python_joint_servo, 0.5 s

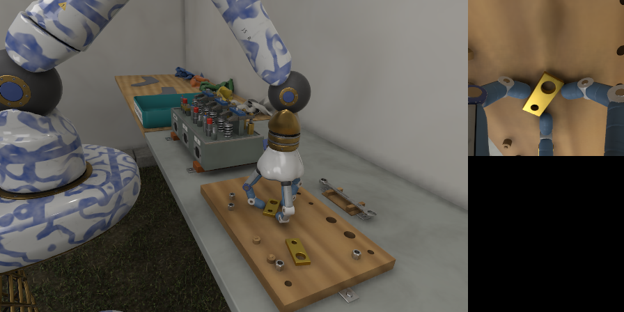R joints 6 39 -18 109 20 36 8, 476 -157 0, 0 0 -100, 71 -70 0, 43, tips 0 -30 133, 26 15 133, -26 15 132. Torso joints 515. Base. Camera 163 -577 354, 41 82 -41, 90 -43 4
arm.servo_j([0.110, 0.675, -0.320, 1.897, 0.349, 0.624, 0.131])
arm.gripper.move(0.043)
arm.move_thumb(0.000, -0.030, 0.133)
arm.move_index(0.026, 0.015, 0.133)
arm.move_middle(-0.026, 0.015, 0.132)
torso.move(0.515)
base.move(0.000, 0.000, 0.000)

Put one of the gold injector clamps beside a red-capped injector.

arm.gripper.move(0.034)
arm.move_thumb(0.000, -0.027, 0.133)
arm.move_index(0.022, 0.013, 0.133)
arm.move_middle(-0.019, 0.011, 0.132)
